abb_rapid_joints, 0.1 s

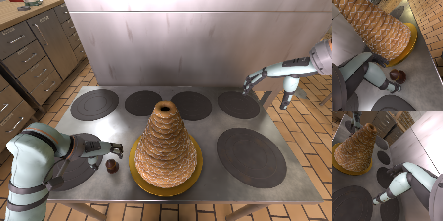R joints 58 56 4 115 135 -133 51, 480 -247 272, 0 -1 -100, 64 77 -1, 76, tips 13 -5 105, 18 83 106, 4 84 106. L joints 24 23 5 133 104 -135 30, 408 185 65, 0 0 -100, -53 85 0, 65, tips 13 -1 104, 18 -78 105, 3 -78 105. Torso joints 163. Base. Head 0 33. Camera 204 0 516, 69 0 -72, 0 -100 0
T_ROB_R: MoveAbsJ [57.7,56.4,3.9,114.5,134.7,-133.5,50.6], vmax, fine, tool0;
T_ROB_R: g_MoveTo 76.1;
T_ROB_R: Set_thumb [12.9,-5.1,104.7];
T_ROB_R: Set_index [17.9,83.2,105.5];
T_ROB_R: Set_middle [3.8,83.9,105.5];
T_ROB_L: MoveAbsJ [24.0,22.9,4.5,133.3,104.0,-134.9,29.6], vmax, fine, tool0;
T_ROB_L: g_MoveTo 64.9;
T_ROB_L: Set_thumb [12.7,-0.6,104.3];
T_ROB_L: Set_index [18.0,-78.1,105.3];
T_ROB_L: Set_middle [3.3,-78.1,105.0];
Set_torso [162.6];
Set_base [0.0,0.0,0.0];
Set_head [0.0,32.9];

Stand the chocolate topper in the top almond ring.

T_ROB_R: g_MoveTo 75.9;
T_ROB_R: Set_thumb [13.1,-5.1,104.7];
T_ROB_R: Set_index [17.9,83.9,105.5];
T_ROB_L: MoveAbsJ [21.7,19.4,5.1,131.8,99.9,-134.1,24.1], vmax, fine, tool0;
T_ROB_L: g_MoveTo 43.0;
T_ROB_L: Set_thumb [12.6,-13.6,104.4];
T_ROB_L: Set_index [18.0,-66.1,105.3];
T_ROB_L: Set_middle [3.3,-66.1,105.0];
Set_base [0.2,0.0,0.0];
